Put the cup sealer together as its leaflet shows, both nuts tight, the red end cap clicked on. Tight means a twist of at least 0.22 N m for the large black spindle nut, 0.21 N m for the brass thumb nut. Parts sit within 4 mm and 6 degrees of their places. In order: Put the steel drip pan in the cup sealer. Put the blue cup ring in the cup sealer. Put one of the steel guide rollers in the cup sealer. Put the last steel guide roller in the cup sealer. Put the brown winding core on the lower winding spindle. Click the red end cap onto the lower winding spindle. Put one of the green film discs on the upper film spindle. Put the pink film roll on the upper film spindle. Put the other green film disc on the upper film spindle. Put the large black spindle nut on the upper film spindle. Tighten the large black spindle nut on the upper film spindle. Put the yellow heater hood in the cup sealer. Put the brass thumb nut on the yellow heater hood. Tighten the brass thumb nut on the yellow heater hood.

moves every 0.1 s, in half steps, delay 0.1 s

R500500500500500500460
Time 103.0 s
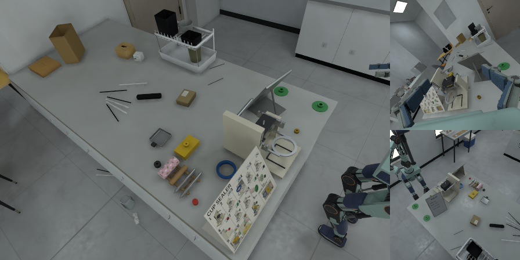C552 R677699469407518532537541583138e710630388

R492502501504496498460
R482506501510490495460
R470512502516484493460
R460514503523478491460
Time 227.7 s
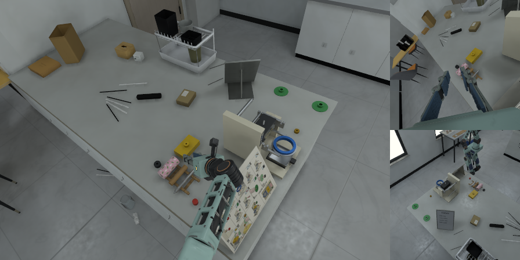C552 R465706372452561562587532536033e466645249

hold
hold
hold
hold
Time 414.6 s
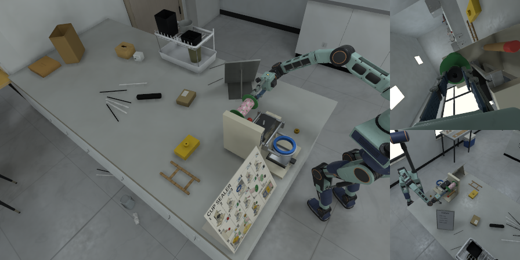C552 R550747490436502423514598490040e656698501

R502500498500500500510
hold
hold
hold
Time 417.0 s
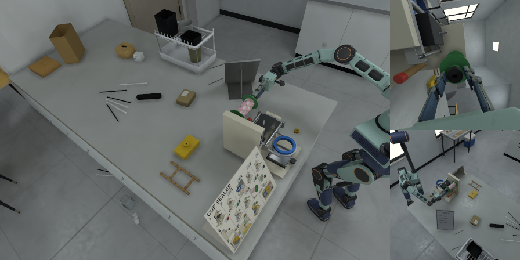C552 R550746489436502423509401490051e664704508

R500500500569498583500
R500500500569498583500
R500500500569496583500
R500502502571498585500
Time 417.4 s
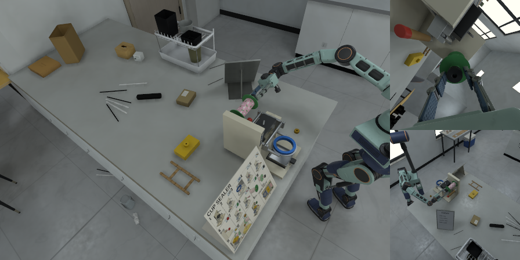C552 R550746489436502423566451443051e666706510

R500500500571498583500
R500500498571498583500
R500500500563496576500
R500500502539498549500
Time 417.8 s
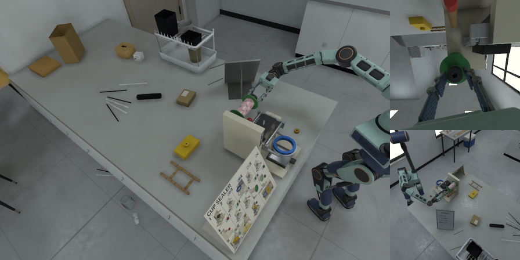C552 R550747489436502423574530439051e669710512

R500500502513500517500
R500500500502500502500
R500500498500500500475
hold
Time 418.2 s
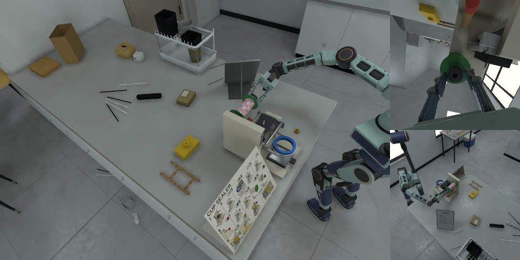C552 R550746489436502423568547444051e670712513

hold
hold
hold
hold
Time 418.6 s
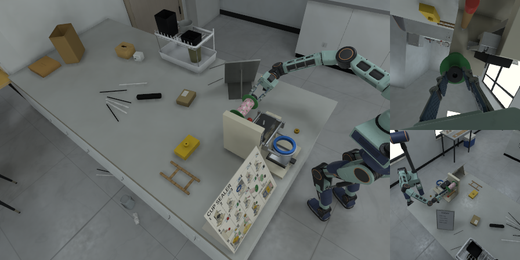C552 R550746489436502423568547444041e670712513

R500500500494500494500
R500500500470502464500
R500500500444502432500e485478489
R500500500433504420500
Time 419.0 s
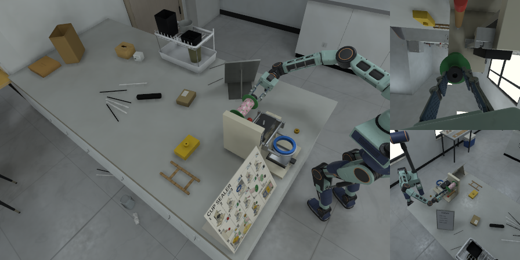C552 R550746489436502423575525439041e669711512

R500500500431504415500
R502500500429504415500
R502500500429506415500
R502500500431506415500
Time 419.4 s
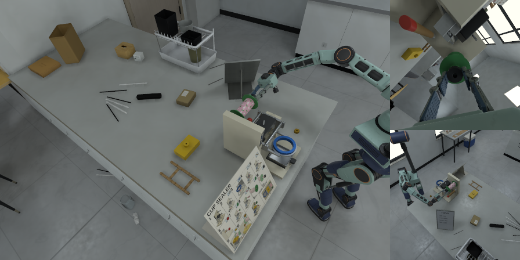C552 R549746489437501423564445447041e665707510

R502500500431504413500
R502500500431504413500
R502500500433504416500
R502500500431504415500
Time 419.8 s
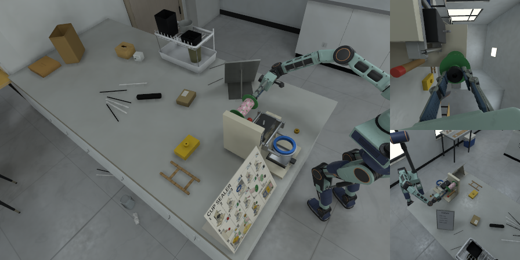C552 R549746489436501423511401489041e663705508

R502500500429504413500
R502500500429504415500
R502500500429502415500
R502500500429504417500
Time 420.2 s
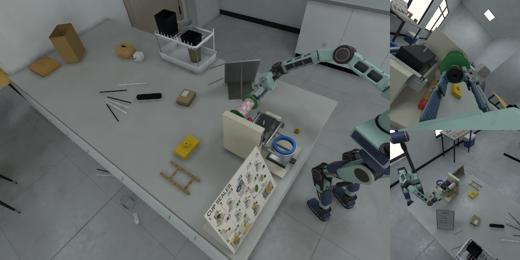C552 R549746489436503423450423539041e661702506

R502500500429504417500
R502500500427504415500
R502500498429506415500
R502500498429506415500
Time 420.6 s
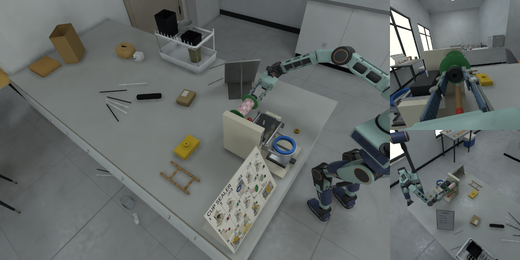C552 R549746489437502422422495563041e659701504

R502500500429506415500
R502500500429506415500
R502500500431506415500
R502500500431504415500
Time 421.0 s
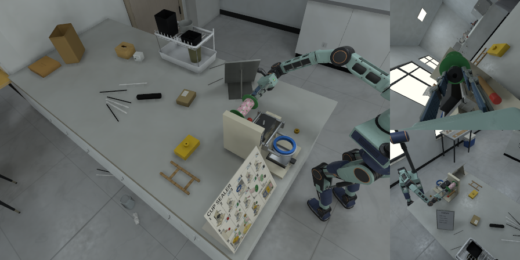C552 R549747489437501423446570546041e657700503

R502500500431504413500
R502500500431504413500e491484487
R502500500437504420500
R502500500461502451500
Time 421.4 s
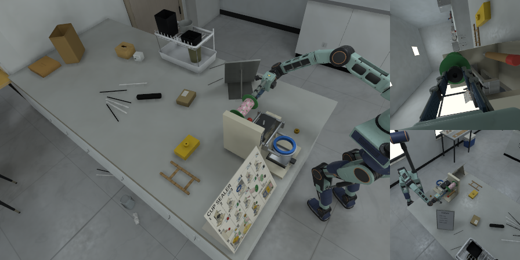C552 R549747489436502423504600499041e655699501

R502500500487500483500
hold
R502500500500500500500
R502500500500500500510
hold
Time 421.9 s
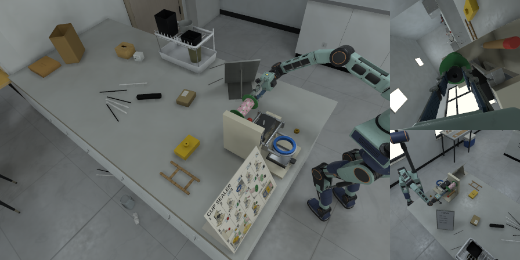C552 R549747489436502423519597487041e655698500

hold
hold
R498500500506500506500
R498500500528500534500
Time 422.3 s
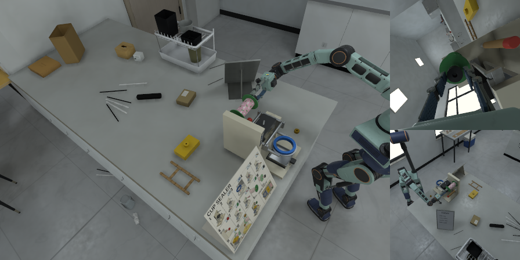C552 R550747489436502423519597487051e655698500

R500500500552498563500
R502500500565498576500
R500500500567498578500
R500500500567496580500
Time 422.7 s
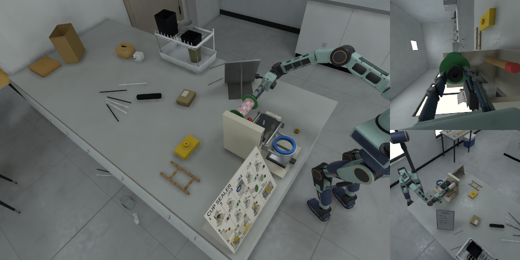C552 R549746489436502423486598514051e656698501

R500500500567496580500
R500500500565498580500
R500500500567498580500
R500500500567496580500
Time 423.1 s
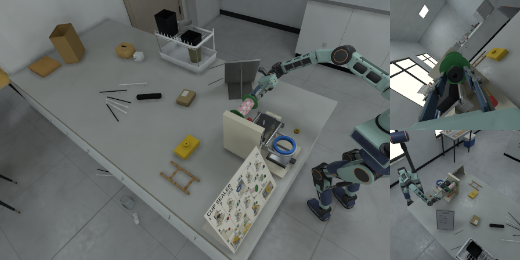C552 R549746489436502423433547558051e658699503

R500500500565496578500
R500500500565498578500e504502504
R500500500565498578500
R500500498567498580500
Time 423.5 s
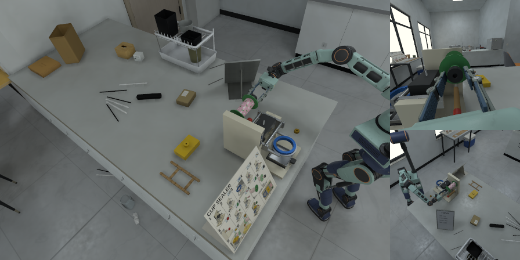C552 R549746489436502423426470561051e659700504

R500500500567498580500
R500500500567496578500
R500500502567496578500
R500500500567498580500
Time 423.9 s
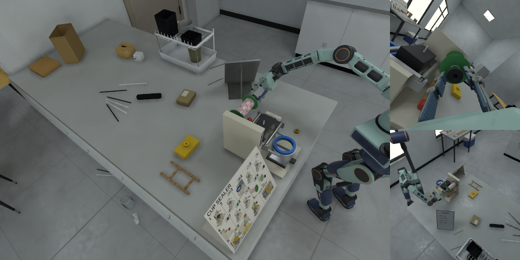C552 R549746489436502423457416534051e661702506

R500500500565498580500
R500500500567496580500
R500500500565498578500
R500500500565498578500
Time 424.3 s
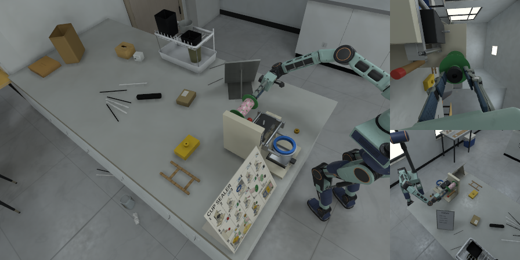C552 R549746489436502423523405478051e664704508

R502500500567498580500
R500500500567498578500
R500500500567498578500e504508506
R500500500567496580500
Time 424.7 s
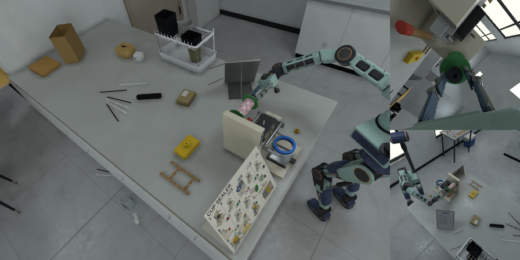C552 R549746489436502423568455442051e667707510

R500500500562498572500
R500500502539500545500
R500500500513500517500
hold
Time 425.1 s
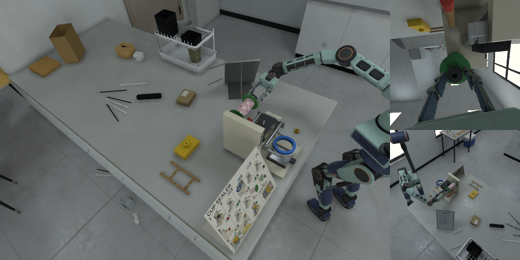C552 R549746489436502423576516437051e668709511

R500500500500500500475
hold
hold
hold
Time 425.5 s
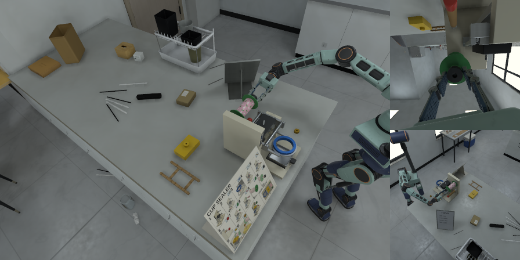C552 R549746489436502423575520437041e668709512

R500500500494500494500
R500500500470500464500
R500500500444502432500
R500500500431504417500
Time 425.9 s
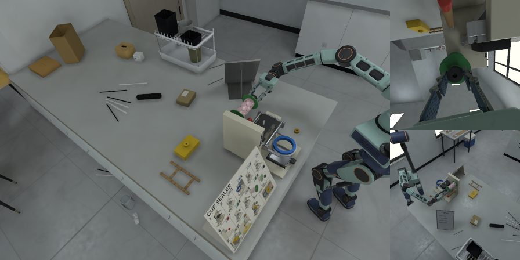C552 R549746489436502423577505436041e667708511

R500500500429504417500
R500500498431504417500
R500500498429504413500
R500500498429504413500
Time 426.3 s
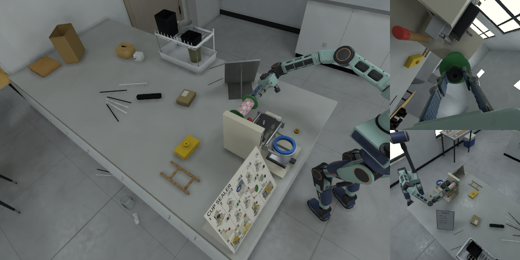C552 R549746489437501423555431453041e664706509

R500500498431506415500
R500500498433504416500
R500500498431502413500
R500500498431502415500
